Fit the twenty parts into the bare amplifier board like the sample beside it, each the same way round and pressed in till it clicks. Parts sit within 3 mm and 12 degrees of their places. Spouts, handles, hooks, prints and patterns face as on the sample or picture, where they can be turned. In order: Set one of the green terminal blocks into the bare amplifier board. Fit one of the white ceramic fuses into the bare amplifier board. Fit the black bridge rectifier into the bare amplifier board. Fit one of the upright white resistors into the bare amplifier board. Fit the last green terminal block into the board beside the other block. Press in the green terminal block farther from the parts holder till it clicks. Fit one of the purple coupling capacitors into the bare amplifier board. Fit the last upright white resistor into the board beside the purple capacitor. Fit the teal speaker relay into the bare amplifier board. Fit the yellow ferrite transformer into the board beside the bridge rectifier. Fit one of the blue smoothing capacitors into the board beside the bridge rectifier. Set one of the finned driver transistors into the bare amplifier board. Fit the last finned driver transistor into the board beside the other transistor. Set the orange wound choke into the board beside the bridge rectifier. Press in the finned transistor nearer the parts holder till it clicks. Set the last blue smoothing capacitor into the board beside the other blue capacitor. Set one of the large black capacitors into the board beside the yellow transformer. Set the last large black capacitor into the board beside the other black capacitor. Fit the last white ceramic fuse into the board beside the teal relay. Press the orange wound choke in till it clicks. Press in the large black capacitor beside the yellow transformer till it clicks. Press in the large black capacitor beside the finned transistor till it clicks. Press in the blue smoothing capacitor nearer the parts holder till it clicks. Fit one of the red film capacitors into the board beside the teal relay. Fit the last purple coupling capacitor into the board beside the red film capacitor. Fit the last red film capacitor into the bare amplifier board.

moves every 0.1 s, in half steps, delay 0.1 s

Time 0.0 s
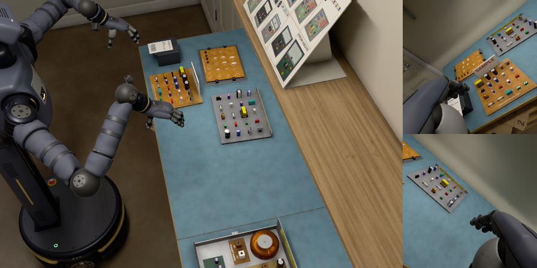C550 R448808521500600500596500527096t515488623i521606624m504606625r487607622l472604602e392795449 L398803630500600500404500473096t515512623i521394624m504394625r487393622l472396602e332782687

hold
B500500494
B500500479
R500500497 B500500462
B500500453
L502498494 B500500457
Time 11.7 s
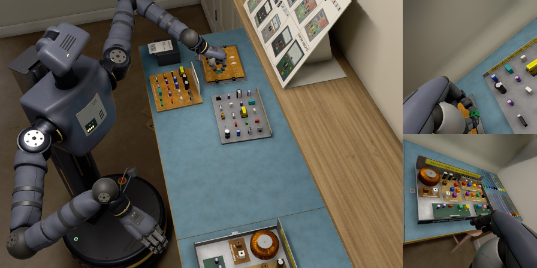C550 R442816414500600500587500451096t515488623i521606624m504606625r487607622l472604602e352803402 L498840627506600502402506481000t515463624i518445626m506455563r490457556l478458551e404770662

L460502595
L463508579
L474526554
L485542529t506479491
L494556513
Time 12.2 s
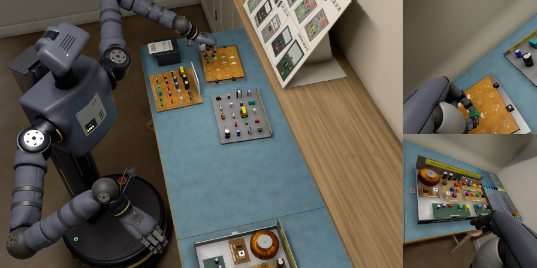C550 R442816414500600500587500451096t515488623i521606624m504606625r487607622l472604602e352803402 L488842650506600502402507481000t515463624i518445626m506455563r490457556l478458550e389764660

L499564504
L500562500
L498558499
L500542497
L501526498
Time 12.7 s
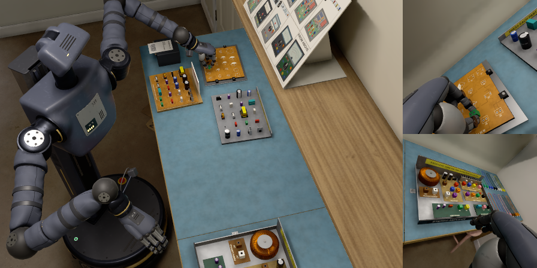C550 R442816414500600500587500451096t515488623i521606624m504606625r487607622l472604602e352803402 L487859652506600502402506481000t517463624i518445626m506455563r490457556l478458550e391773662

L500512500
hold
hold
L500502500
L499504502500502497500
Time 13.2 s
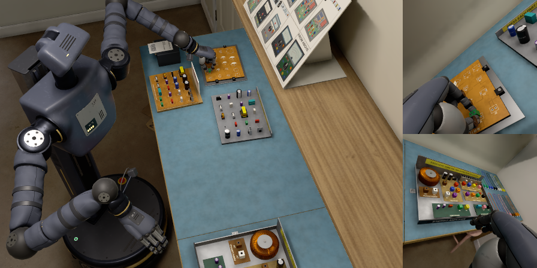C550 R442816414500600500587500451096t515488623i521606624m504606625r487607622l472604602e352803402 L487862652506600502402507481000t517463624i518445626m506455563r490457556l478458550e392776663

L499506502
L500506500
L500506500
L500508500
hold
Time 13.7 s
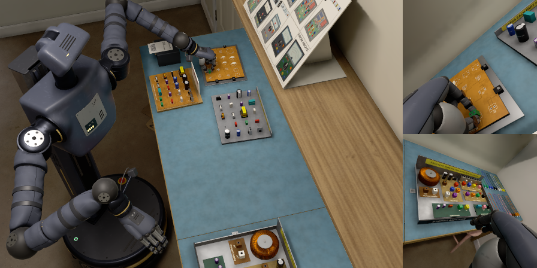C550 R442816414500600500587500451096t515488623i521606624m504606625r487607622l472604602e352803402 L487864652508600502402508482000t517463624i518445626m506455563r490457556l478458550e392777663

hold
Lt503479492i503523489
hold
L500502500t503476490i504526487
L500506500t503473488i505528486
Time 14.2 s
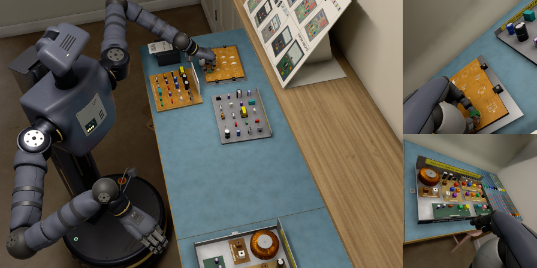C550 R442816414500600500587500451096t515488623i521606624m504606625r487607622l472604602e352803402 L487865652508600502402508482000t517463624i516445625m506455563r490457556l478458550e392778663

L500512500i506528485
L499520502
L499526502
L500530503t503472487
L500534503
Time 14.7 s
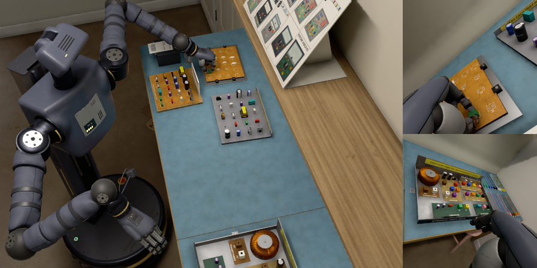C550 R441816414500600500587500451096t515488623i521606624m504606625r487607622l472604602e352803402 L487865652509600502402509482000t516462623i516445626m506455563r490457556l478458550e392779663

hold
L502534504
hold
hold
hold
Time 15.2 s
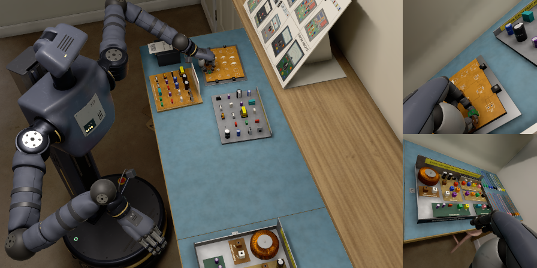C550 R441816413500600501587500451096t515488623i521606624m504606625r487607622l472604602e352803402 L487865651509600502402509482000t515462623i516444626m506455563r490457556l478458550e392779663

L502536507
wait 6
L502538507
hold
hold
L502528504
L502516501e497512500
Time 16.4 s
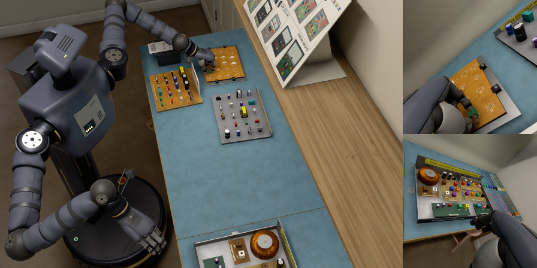C550 R441816413500600501587500451096t515488623i521606624m504606625r487607622l472604602e352803402 L487865651509600502402509482000t515462623i516444626m506455563r490457556l478458550e393779663

L502508501e494508500
L502504501t503480492i505523490
L500502500t501493498i501508498
Lt500500499i500499500
Lt500501500i500498500
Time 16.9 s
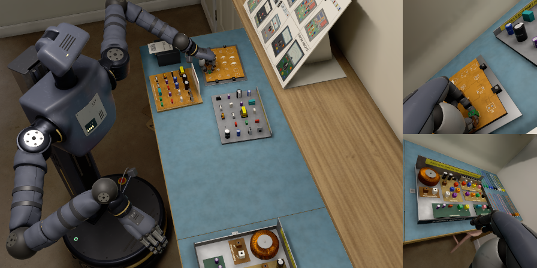C550 R442816414500600500587500451096t515488623i521606624m504606625r487607622l472604602e352803402 L487865651508600502402508482000t515463623i516444626m506455563r490457556l478458550e392779663

Lt500502499i500497499
Lt500503500i499496500
hold
Lt500503500
Lt500503500i500499500
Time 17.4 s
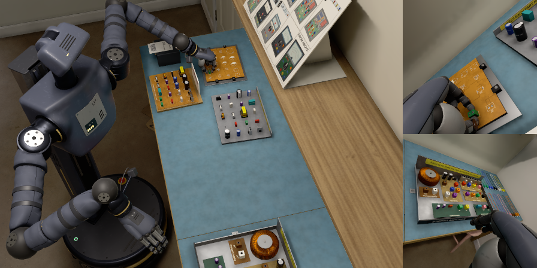C550 R442816414500600500587500451096t515488623i521606624m504606625r487607622l472604602e352803402 L487865651508600502402508482003t514466623i515439626m506455563r490457556l478458550e392779663

Lt500503500
L500498500
L500488500
L500472500t501500501i500499500m500501503r500501502l501501502
L499450502m500502504r500501503l500501503
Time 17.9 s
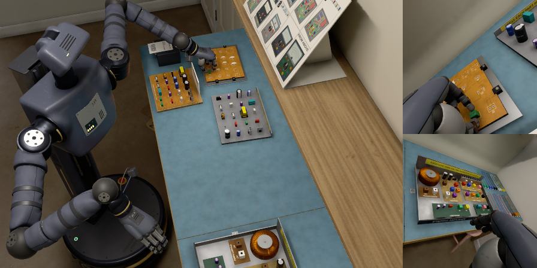C550 R442816414500600500587500451096t515488623i521606624m504606625r487607622l472604602e352803402 L487863651508600502402508482006t514468623i516439626m506455563r490457556l478458551e391778663

L500432500t501500501m500501507r500502507l501502506
L501426496t500501501i500499500m500500504r500500505l500501503
L502428491m500500503r500501503l501502504e488456487
L505446476m500500502r500500502l501501503
L512466452500498503500m500500502r500500502
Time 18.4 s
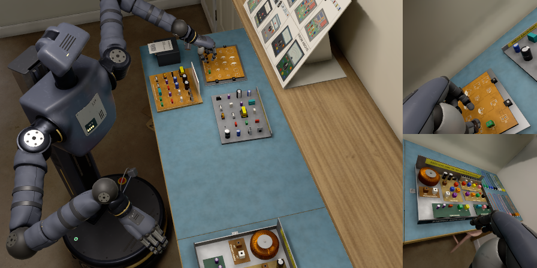C550 R442816414500600500587500451096t515488623i521606624m504606625r487607622l472604602e352803402 L487845650508600502402508481007t515469624i516437626m506457570r490459562l478461557e388765660

L521484428m500500502r500500502
L525496408499498504500m500500502r500500502l500500502
L524500396499496504500m500500502l500500501
L525502392499496504500m500500502r500500502
L525500389499496504500
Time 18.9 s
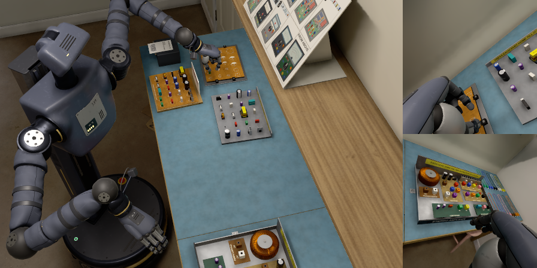C550 R442816414500600500587500451096t515488623i521606624m504606625r487607622l472604602e352803402 L493842623504600501402504479007t515469624i516437626m507457573r490459565l479461559e404771662

L524502391499496504500
L523502398
L519506408497498503500
L514518430
L508532454500498503500
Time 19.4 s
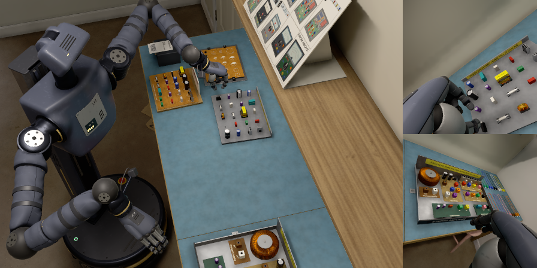C550 R442816414500600500587500451096t515488623i521606624m504606625r487607622l472604602e352803402 L499843599501600500403501476007t515469624i516437626m507457574r490459566l479461559e426779659

L503546479
L501558493
L500560500
L499554502
L500540500
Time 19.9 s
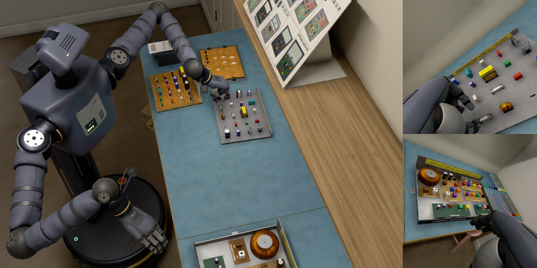C550 R442816414500600500587500451096t515488623i521606624m504606625r487607622l472604602e352803402 L499857594500600501403500475007t515469624i516437626m507457574r490459566l479461559e436784656

L500526500
hold
hold
L500500500
hold
L500502500
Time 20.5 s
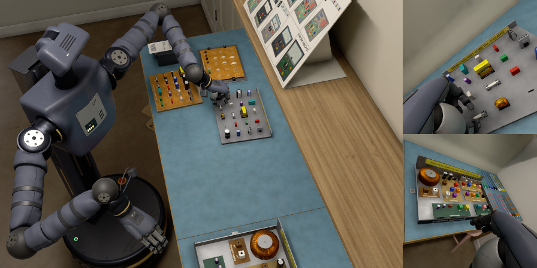C550 R442816414500600500587500451096t515488623i521606624m504606625r487607622l472604602e352803402 L499862594500600500403500475007t515469624i516437626m507457574r490459566l479461559e438786655

L500508500
L499514502
L499516502
L500516500
L498514499
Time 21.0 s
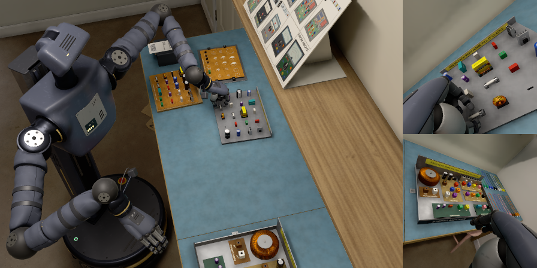C550 R442816414500600500587500451096t515488623i521606624m504606625r487607622l472604602e352803402 L499865594500600500403500475007t515469624i516437626m507457574r490459566l479461559e438786654

L500508500t500496500i500506500
L500504500t500495500
Lt500495500i501507500
Lt500495500i501508499
Lt500496500i501508499
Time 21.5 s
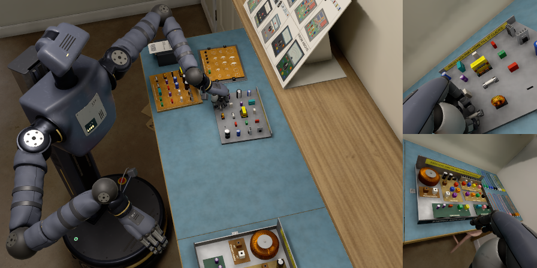C550 R442816414500600500587500451096t515488623i521606624m504606625r487607622l472604602e352803402 L500866594500600500403500475000t515465624i516442626m507457574r490459566l479461559e439787654

Lt500499500i500505499
Lt500495498i501507497m500500499r500500499l500500499
L497498500t501490496i502511495m500500497r500500497l501500497
L497488500t501488495i502512495
L500476500m500500497r500500497
